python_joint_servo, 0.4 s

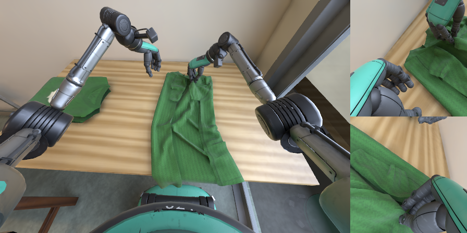R joints 71 9 -33 47 65 -78 -59, 665 -64 851, 5 2 -100, 26 96 3, 0, tips 16 38 125, 23 54 127, 3 51 127, -13 48 122, -28 50 109. L joints 64 30 -38 91 50 -85 14, 608 124 938, -7 -2 -100, -91 41 5, 36, tips 15 -21 125, 21 -72 126, 4 -73 125, -13 -73 122, -28 -75 109. Torso joints 211. Base. Head 3 46. Camera 149 4 1248, 57 4 -82, 5 -100 -1
right.servo_j([1.237, 0.161, -0.584, 0.814, 1.142, -1.353, -1.033])
right.gripper.move(0.000)
right.move_thumb(0.016, 0.038, 0.125)
right.move_index(0.023, 0.054, 0.127)
right.move_middle(0.003, 0.051, 0.127)
right.move_ring(-0.013, 0.048, 0.122)
right.move_little(-0.028, 0.050, 0.109)
left.servo_j([1.125, 0.520, -0.667, 1.593, 0.880, -1.483, 0.251])
left.gripper.move(0.036)
left.move_thumb(0.015, -0.021, 0.125)
left.move_index(0.021, -0.072, 0.126)
left.move_middle(0.004, -0.073, 0.125)
left.move_ring(-0.013, -0.073, 0.122)
left.move_little(-0.028, -0.075, 0.109)
torso.move(0.211)
base.move(0.000, 0.000, 0.000)
head.move(0.051, 0.798)

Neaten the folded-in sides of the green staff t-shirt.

right.servo_j([1.231, 0.136, -0.600, 0.770, 1.128, -1.328, -1.071])
right.gripper.move(0.041)
right.move_thumb(0.015, 0.019, 0.124)
right.move_index(0.021, 0.074, 0.125)
right.move_middle(0.004, 0.074, 0.125)
right.move_ring(-0.013, 0.073, 0.122)
right.move_little(-0.028, 0.074, 0.109)
left.servo_j([1.116, 0.480, -0.685, 1.516, 0.820, -1.379, 0.244])
left.gripper.move(0.019)
left.move_thumb(0.015, -0.030, 0.125)
left.move_index(0.021, -0.062, 0.126)
left.move_middle(0.004, -0.065, 0.125)
left.move_ring(-0.013, -0.065, 0.122)
left.move_little(-0.028, -0.068, 0.109)
